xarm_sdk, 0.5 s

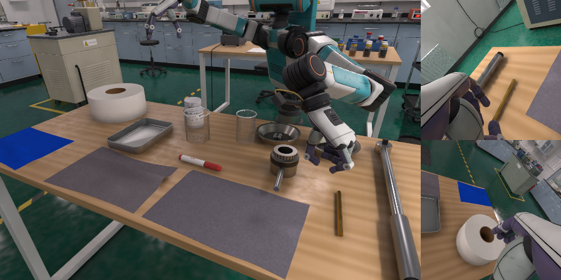R 617 19 300, 0 0 -100, 100 0 0, 93, tips 15 -10 122, 21 103 119, 4 105 123, -13 105 119, -28 101 98. L 401 712 76, 6 2 -100, 29 -96 -1, 10, tips 17 -27 104, 18 -68 105, 6 -37 87, -9 -31 78, -18 -33 70. Camera 784 1101 419, -26 -84 -47, -95 31 -3
right.set_servo_cartesian([616.9, 18.7, 299.7, -180.0, 0.0, 90.0])
right.set_gripper_position(850)
right.move_thumb(14.8, -9.7, 122.0)
right.move_index(21.3, 103.4, 119.1)
right.move_middle(3.9, 105.1, 122.9)
right.move_ring(-12.6, 105.4, 119.5)
right.move_little(-28.4, 101.5, 98.4)
left.set_servo_cartesian([400.8, 712.3, 75.7, -179.7, -3.7, 16.9])
left.set_gripper_position(92)
left.move_thumb(17.5, -27.2, 103.9)
left.move_index(17.8, -68.0, 104.9)
left.move_middle(6.4, -36.5, 86.6)
left.move_ring(-8.5, -31.3, 78.4)
left.move_little(-18.1, -32.6, 70.4)

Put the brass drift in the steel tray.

right.set_servo_cartesian([617.1, 18.6, 299.7, -179.9, 0.0, 90.0])
left.set_servo_cartesian([396.2, 754.1, 40.6, -179.8, -4.0, 37.7])
left.set_gripper_position(93)
left.move_thumb(17.4, -27.4, 104.2)
left.move_index(17.7, -68.3, 104.9)
left.move_middle(6.3, -36.8, 86.7)
left.move_ring(-8.6, -31.2, 78.3)
left.move_little(-18.2, -32.1, 71.0)
